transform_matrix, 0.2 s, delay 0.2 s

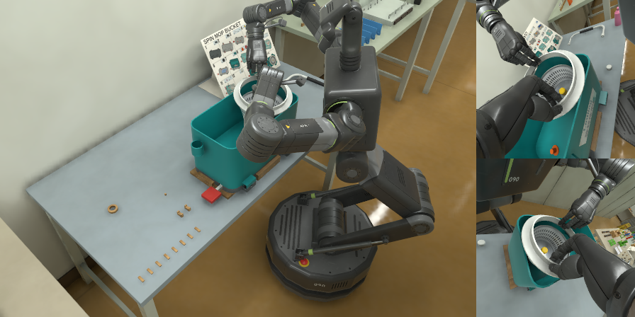R 348 -151 984, 0 0 -100, -23 97 0, 0, tips 15 40 124, 22 52 125, 7 53 125, -10 43 56, -22 42 51. L 300 18 961, 0 0 -100, -23 97 0, 0, tips 16 -39 124, 25 -53 126, 6 -53 124, -10 -40 64, -21 -39 58. Base. Camera 217 1160 1848, 12 -70 -71, -99 -16 0
right matrix: -0.973 -0.232 0.001 0.348 -0.232 0.973 -0.004 -0.151 0.000 -0.004 -1.000 0.984; gripper: 0.000; thumb: 0.015 0.040 0.124; index: 0.022 0.052 0.125; middle: 0.007 0.053 0.125; ring: -0.010 0.043 0.056; little: -0.022 0.042 0.051
left matrix: -0.973 -0.232 0.004 0.300 -0.232 0.973 0.002 0.018 -0.004 0.001 -1.000 0.961; gripper: 0.000; thumb: 0.016 -0.039 0.124; index: 0.025 -0.053 0.126; middle: 0.006 -0.053 0.124; ring: -0.010 -0.040 0.064; little: -0.021 -0.039 0.058
base: 0.000 0.000 0.000

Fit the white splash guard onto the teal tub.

right matrix: -0.973 -0.231 0.001 0.351 -0.231 0.973 -0.002 -0.148 0.000 -0.002 -1.000 0.978; thumb: 0.019 0.057 0.118; index: 0.020 0.039 0.119; middle: 0.006 0.045 0.120; ring: -0.011 0.042 0.056
left matrix: -0.973 -0.231 0.003 0.303 -0.231 0.973 0.003 0.021 -0.004 0.002 -1.000 0.961; thumb: 0.018 -0.059 0.117; index: 0.021 -0.041 0.121; middle: 0.005 -0.046 0.121; ring: -0.010 -0.040 0.060; little: -0.021 -0.040 0.055
